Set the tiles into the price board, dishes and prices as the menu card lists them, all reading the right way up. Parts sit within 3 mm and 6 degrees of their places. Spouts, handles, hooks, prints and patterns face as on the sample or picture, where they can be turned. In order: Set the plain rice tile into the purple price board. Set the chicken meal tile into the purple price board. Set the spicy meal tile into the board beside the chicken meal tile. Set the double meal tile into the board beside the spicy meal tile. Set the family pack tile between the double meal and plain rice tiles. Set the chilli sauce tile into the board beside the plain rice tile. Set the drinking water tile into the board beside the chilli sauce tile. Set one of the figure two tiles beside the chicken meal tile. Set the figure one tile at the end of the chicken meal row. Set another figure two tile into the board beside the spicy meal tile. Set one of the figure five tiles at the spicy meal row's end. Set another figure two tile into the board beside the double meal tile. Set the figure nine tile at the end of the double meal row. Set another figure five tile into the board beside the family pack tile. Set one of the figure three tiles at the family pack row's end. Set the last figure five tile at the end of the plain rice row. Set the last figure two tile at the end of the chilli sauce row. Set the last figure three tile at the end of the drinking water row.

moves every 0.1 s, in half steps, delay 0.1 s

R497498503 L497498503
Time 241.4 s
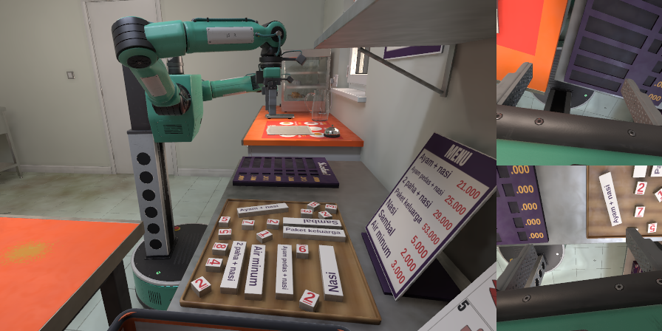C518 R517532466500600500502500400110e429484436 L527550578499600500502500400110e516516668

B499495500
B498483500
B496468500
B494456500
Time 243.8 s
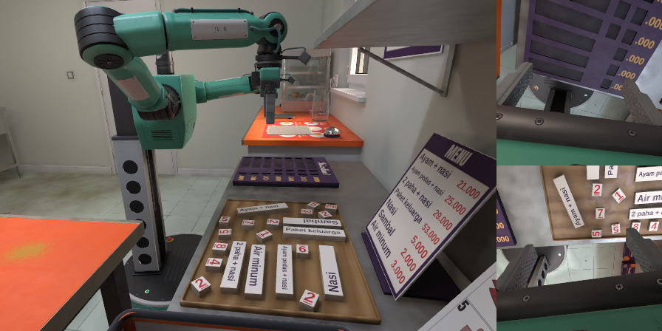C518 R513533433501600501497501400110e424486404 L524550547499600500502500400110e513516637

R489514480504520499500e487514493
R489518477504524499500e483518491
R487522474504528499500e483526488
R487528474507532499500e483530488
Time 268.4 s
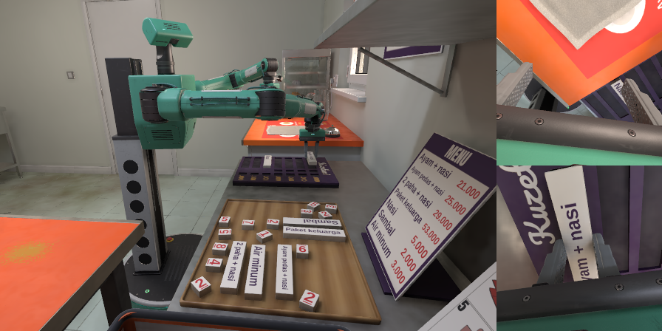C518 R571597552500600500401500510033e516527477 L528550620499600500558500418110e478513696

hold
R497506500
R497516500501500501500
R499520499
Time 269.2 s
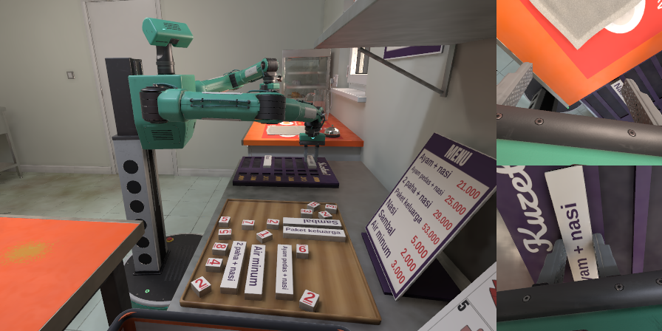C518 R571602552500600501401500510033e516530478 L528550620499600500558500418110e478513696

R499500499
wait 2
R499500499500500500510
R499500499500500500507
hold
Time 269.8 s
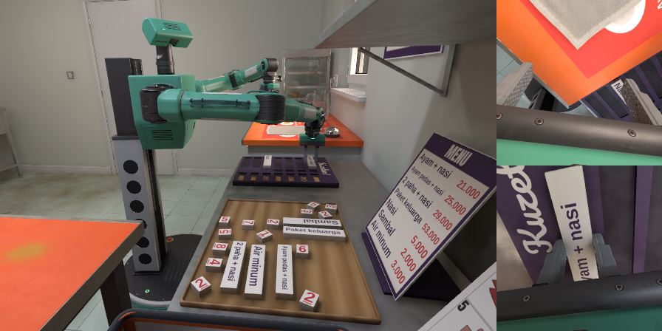C518 R571602552500600500401500510043e516531478 L527550620499600500558500418110e478513696

hold
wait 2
R497490497
R497484497
R497476497e500484500
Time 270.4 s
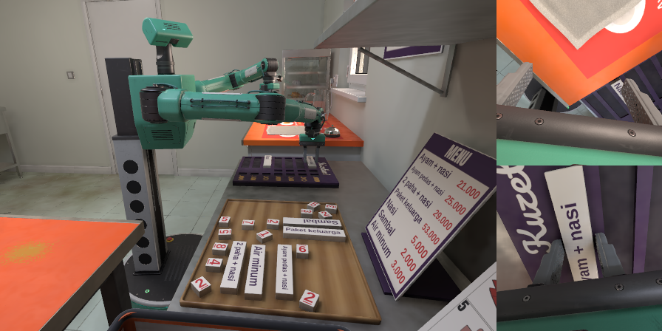C518 R571601552500600500401500510040e516530477 L528550620499600500558500418110e478513696

R497470494
R493468481500496500500
R487472463500490500506
R479480432500474500500
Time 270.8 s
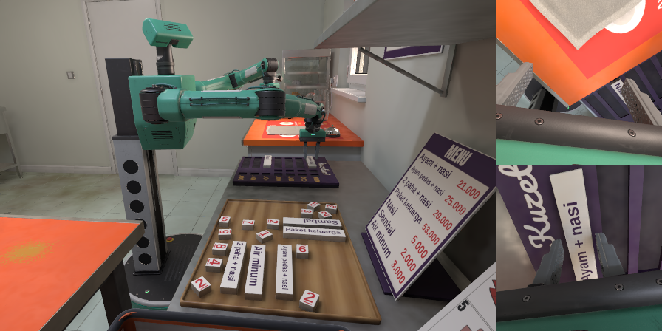C518 R570595550500600500400500508042e516526473 L528550620499600500558500418110e478513696

R471490406500460500500
R466496389500448500500e465492399
R462498382501440501500e458492397
R462498379501438501500e450498398
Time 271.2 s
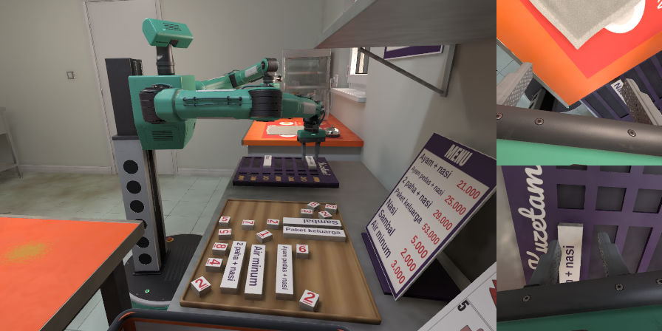C518 R564594529500600500403501475046e508524451 L528549620499600500558500418110e478513696

R464500377499440501500e446500405
R462498376499438501500
R461498377499438501500
R461500377499438501500
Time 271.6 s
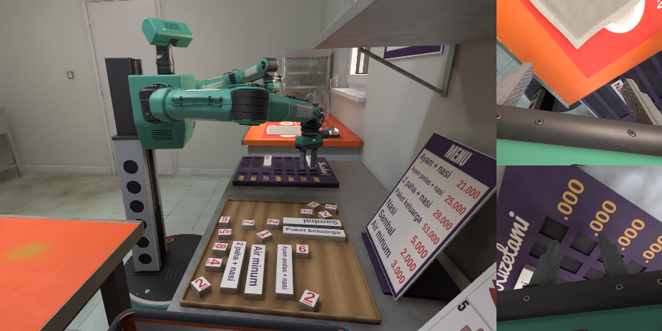C518 R557594502500600500424500434046e494524430 L528550620499600500558500418110e478513696

R464498377499438501500e426498424
R465498379500438500500e423496430
R464498380500438500500
R462498379499436501500
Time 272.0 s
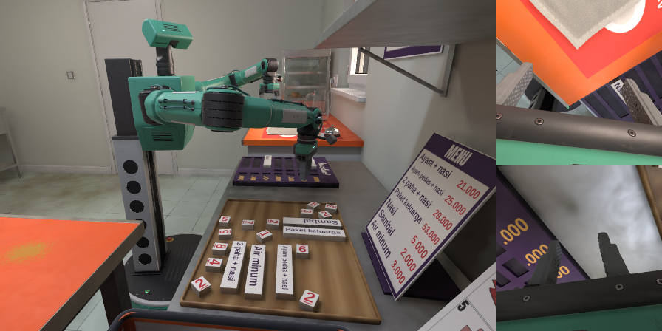C518 R549594476501600500462501408046e476524413 L528549620499600500558500418110e478513696

R461500377499436501500
R462498379499438501500e422504455
R462498379500438500500e423498463
R464496380500438500500
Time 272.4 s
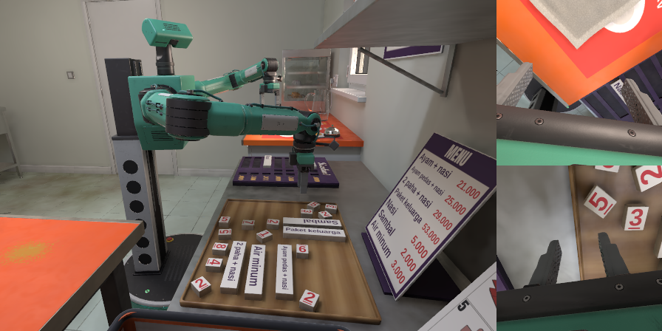C518 R541594449500600500508500400046e458525403 L528549620499600500558500418110e478513696

R464498380500438500500
R462498382499438499500
R461498380497436500500
R461496380499436501500
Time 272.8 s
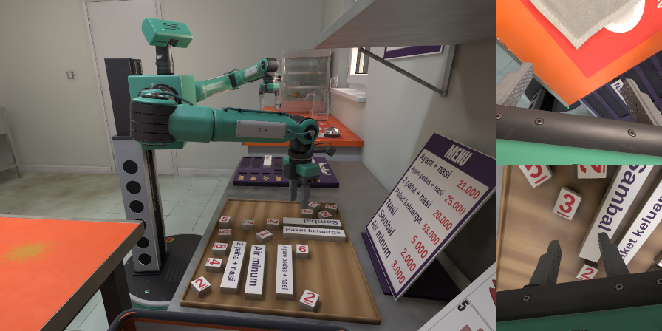C518 R533594422501600500552500415046e442527397 L528550620499600500558500418110e478513696

R464496380500438500500
R464500380500438500500
R464502383500438500500
R464502386499438499500
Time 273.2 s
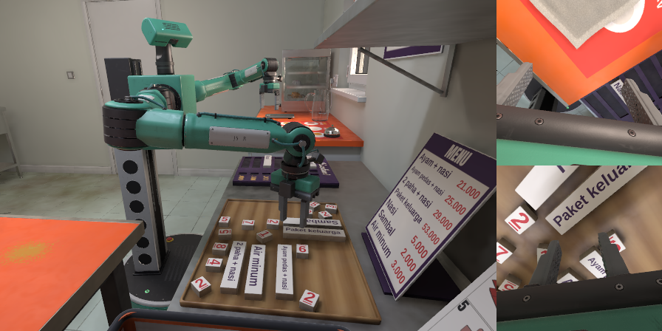C518 R526594399500600501582500442046e433528396 L527549619499600500558500418110e478513696

R468504396499442499500
R474506420499456501500
R482506446499470501500
R491502470499484499500
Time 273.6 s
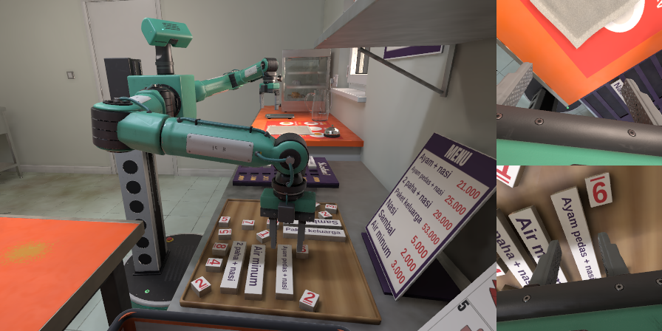C518 R519596375500600501598500482046e429529395 L527549619499600500558501418110e478513696

R495500489499494499500
hold
hold
hold
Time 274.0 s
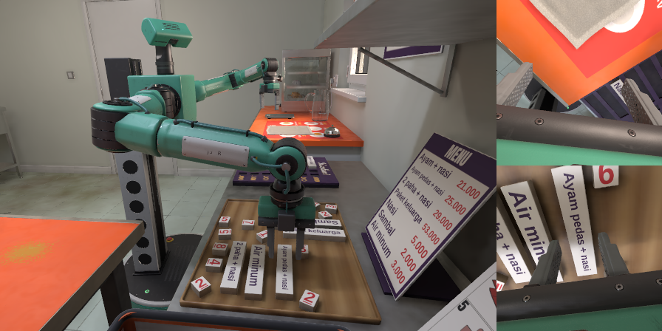C518 R519596372501600501599500487046e428529395 L528550619499600500558501418110e478513696

R499498501
hold
R500498506
R498496507
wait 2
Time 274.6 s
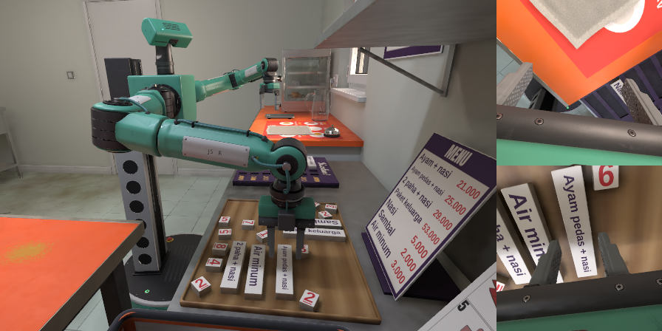C518 R519596373500600501599500487046e429529395 L528550619499600500558501418110e478513696

hold
R500510503
R500524503
R499528501
R499526501
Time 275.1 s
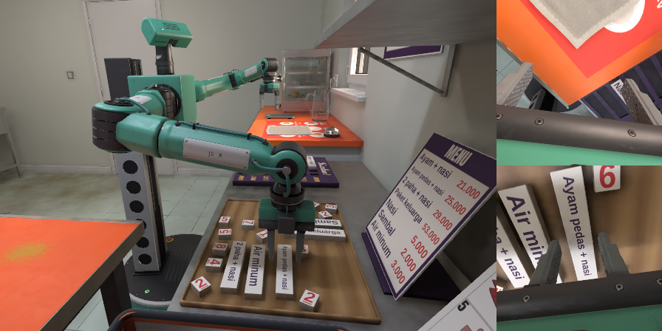C518 R519600373500600501599500487046e429529395 L528550619499600500558501418110e478513696

R499520501
R499514501
R497508500
hold
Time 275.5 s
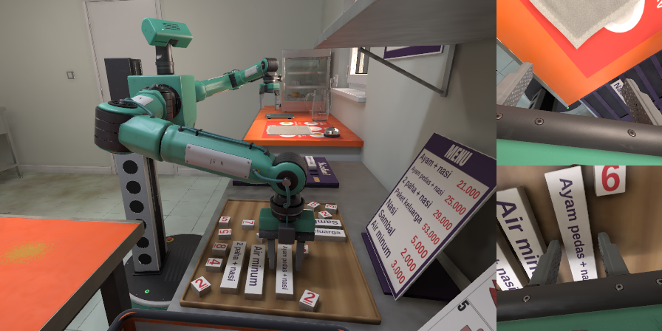C518 R519605373500600501599500487046e430529395 L528550619499600500558501418110e478513696

R499498501
R499498501499500499460
R497498503499500499460
R497496503500500500460
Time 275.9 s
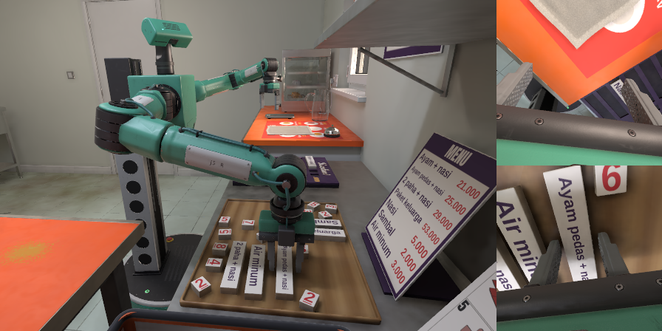C518 R519605373501600500599499487034e430529395 L528550619499600500558501418110e478513696

R499496501500500500490
R499496501500500500490
R499496501500500500490
hold
hold
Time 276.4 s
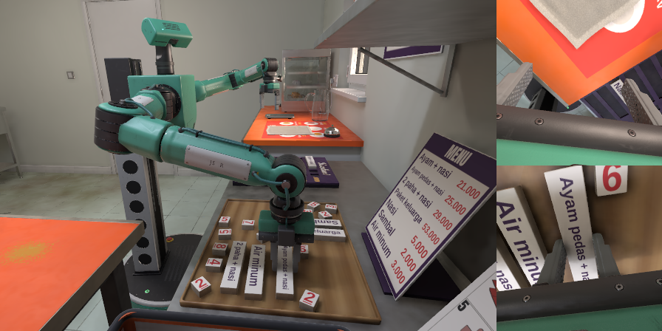C518 R519605373501600500599499487033e430529395 L528550619499600500558501418110e478513696

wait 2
R497488503
R497476503
R499464501
R500456506
R504454521
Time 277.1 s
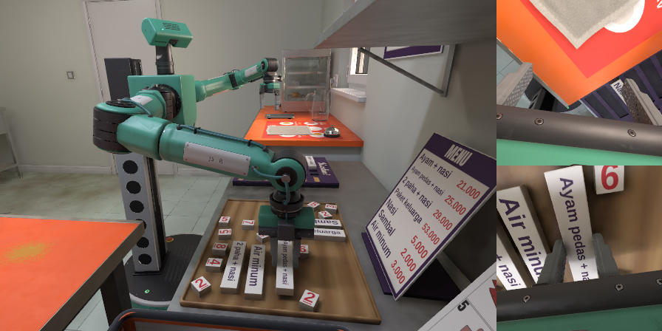C518 R519600373501600500599499487033e429529395 L527549619499600500558501418110e478513696

R507458540
R514472567
R519486592
R522492611e523494503
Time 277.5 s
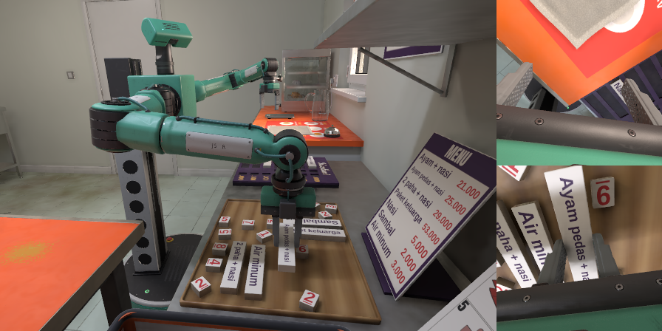C518 R521593384501600500599499487033e429529395 L527549619499600500558501418110e478513696

R525496620e531492504
R526498624e541492505 Le500498497
R525498625500498500500 L497500503
R526494627
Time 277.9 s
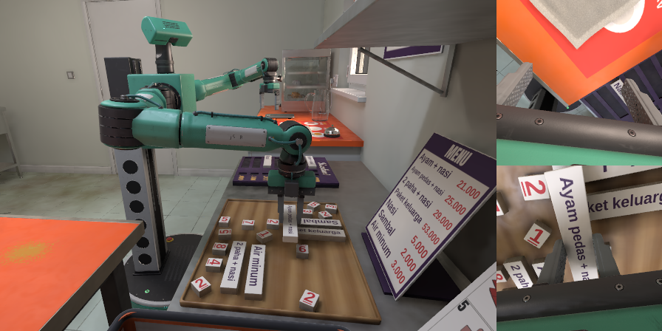C518 R526593406500600500599500487033e434527396 L527550620499600500558500418110e478512696

R525496625
R526498624
R526498624
R526498624
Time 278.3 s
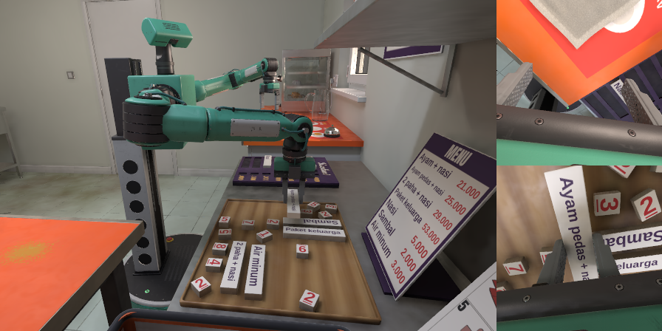C518 R533593436500600500599499488033e450526400 L528549620499600500558501418110e478513696

R525496625e585492535
R525496625e589490542
R525498622501498499500e589492548
R525498622e590496555
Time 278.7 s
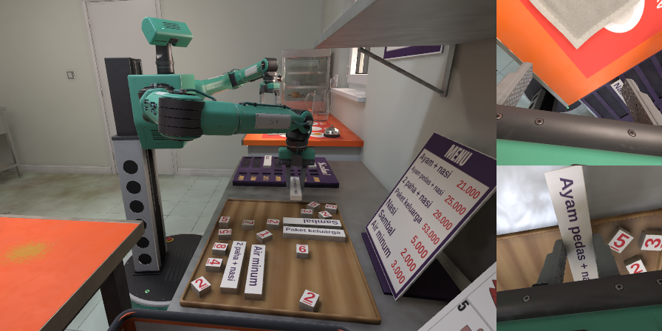C518 R539593463500600500599500488033e468525408 L527550620499600500558501418110e478512696

R526496624e592498562
R526498624e589498568 Le503510500
R525498622e586500573
R525498622e584498583
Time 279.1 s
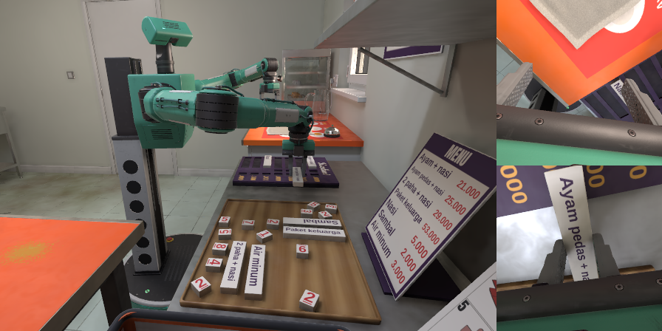C518 R545593490500600500599500489033e487524422 L527550620499600500558501418110e478513696

R525498622e578500586
R525498622500498500500e574506593
R525496622e569502600
R525500622e564504605
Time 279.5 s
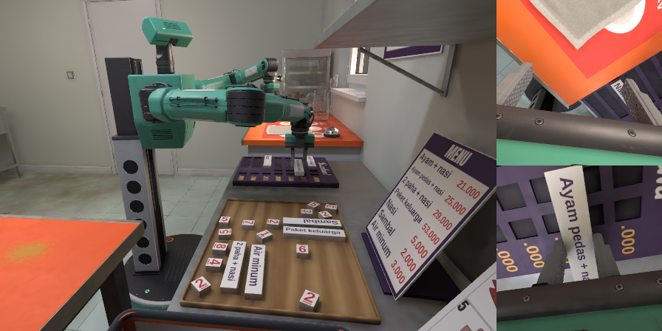C518 R551593517500600500599500489033e503524442 L527550620499600500558501418110e478513696

R525500622e554504603
R522506614e547508605
R520508605
R516508581
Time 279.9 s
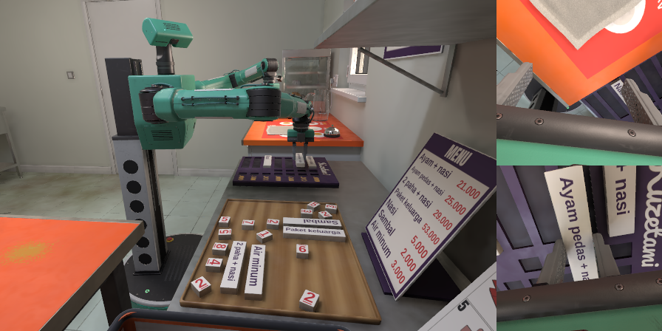C518 R556594543500600500599500489033e513525464 L528550620499600500558500418110e478513696

R510510557
R505508528
R501504510
hold
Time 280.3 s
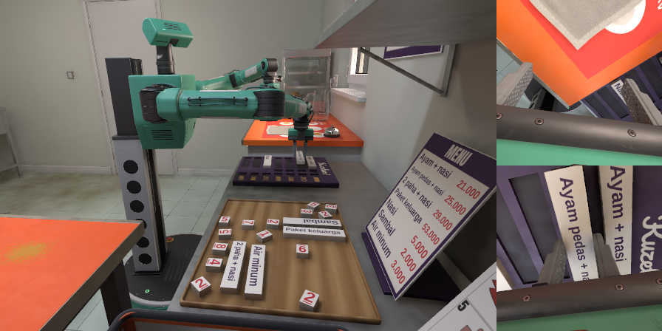C518 R559596554500600500599500489033e515527472 L528550620499600500558500418110e478513696

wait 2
R499498499
R499500499
R499510496
R499518496
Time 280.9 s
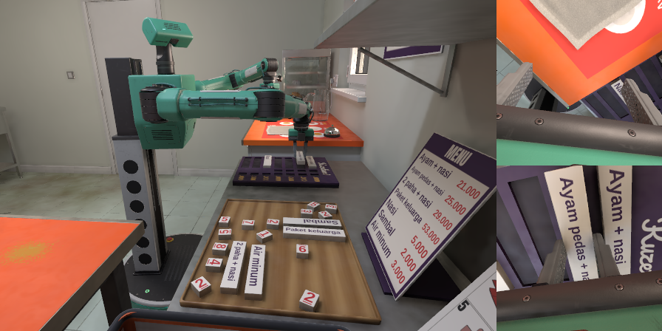C518 R559597554500600500599500489033e515528472 L527550620499600500558500418110e478513696

R499520496
R499518499
R499512499
R497508500
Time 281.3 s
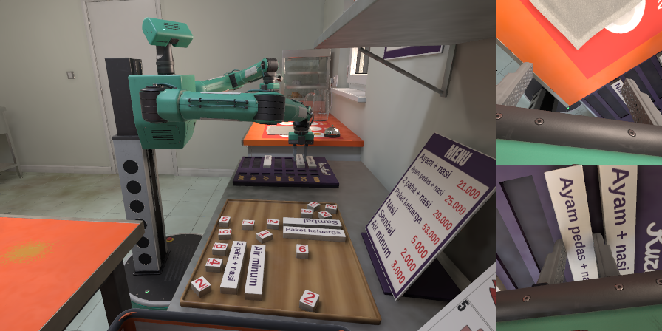C518 R559601553500600500599500489033e515530472 L527550620499600500558500418110e478513696

R497506500500500500500
hold
hold
R497496500
R497490500
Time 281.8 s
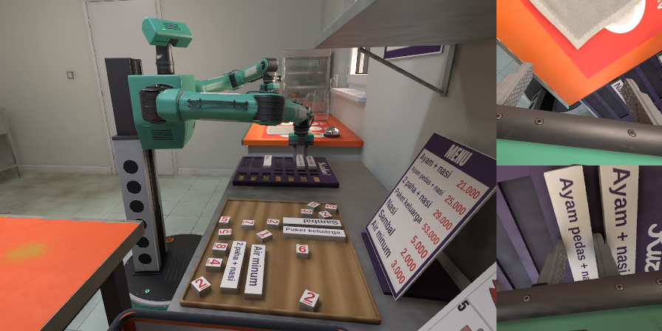C518 R559601553500600500599500489033e515530472 L527550620499600500558500418110e478513696

R499488499497500500500
R497490497494500500500e503488511
R497498497
R499506499
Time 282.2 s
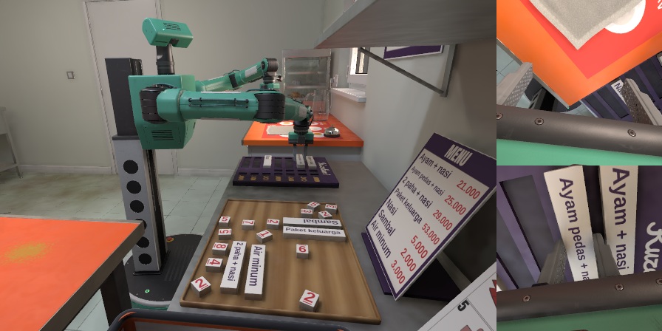C518 R559600553500600498599500489033e516528473 L527550620499600500558500418110e478513696

R499510499
R499508499
R499506499
hold
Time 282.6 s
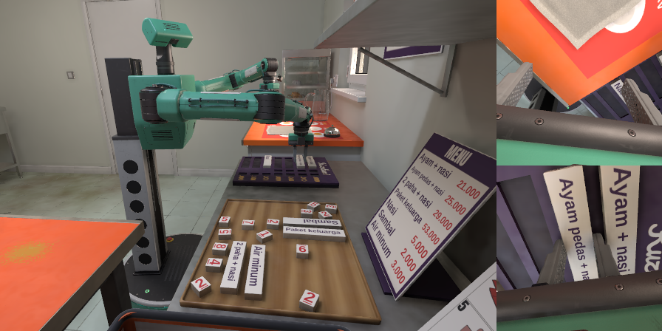C518 R559602553500600497599500490033e516529474 L527550620499600500558500418110e478513696

hold
hold
R499500499501500501510
R499500499501500501507
R499500499501500499500
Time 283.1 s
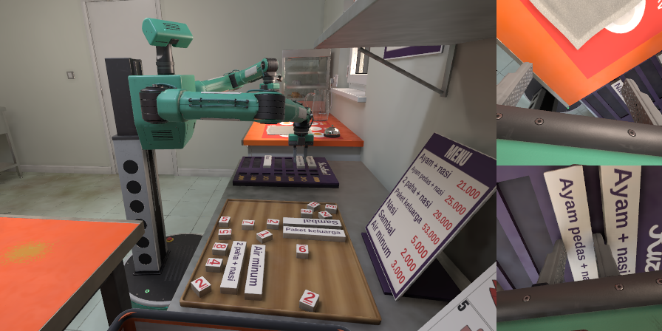C518 R559602553499600497599501490042e516530474 L527550620499600500558500418110e478513696

hold
hold
hold
hold
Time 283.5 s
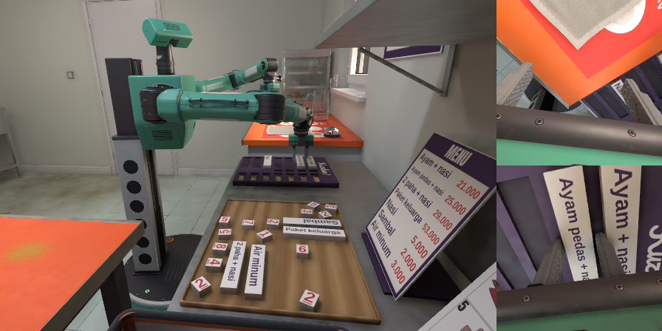C518 R559602553500600498599500490040e516530474 L528550620499600500558500418110e478513696

hold
R497498497
hold
R499498496
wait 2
